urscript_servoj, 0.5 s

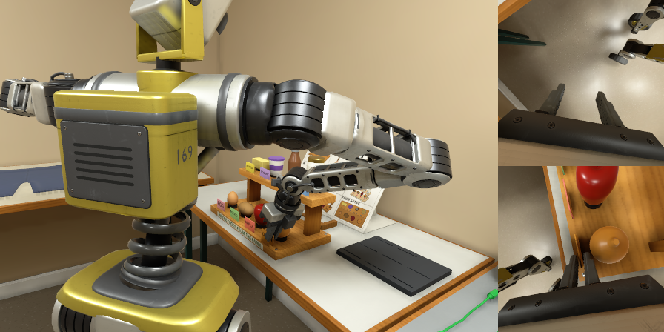R joints 62 54 -98 122 -135 51 31, 366 -124 56, 28 33 -90, 76 -65 0, 12. L joints 94 73 -110 119 -97 75 -32, 360 311 143, 0 0 -100, -98 -19 0, 59. Torso joints 453. Base. Camera -445 -295 462, 93 28 -24, 30 -95 3
servoj([1.0850, 0.9415, -1.7185, 2.1340, -2.3500, 0.8924, 0.5380]) # right
rq_move(227) # right
servoj([1.6407, 1.2689, -1.9196, 2.0813, -1.6959, 1.3159, -0.5591]) # left
rq_move(119) # left
set_torso([0.453])
set_base([0.000, 0.000, 0.0000])

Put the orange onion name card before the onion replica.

servoj([1.1534, 0.9927, -1.7376, 2.2062, -2.3054, 0.9122, 0.5403]) # right
servoj([1.6416, 1.2695, -1.9192, 2.0826, -1.6959, 1.3168, -0.5585]) # left
set_base([0.000, 0.000, -0.0002])
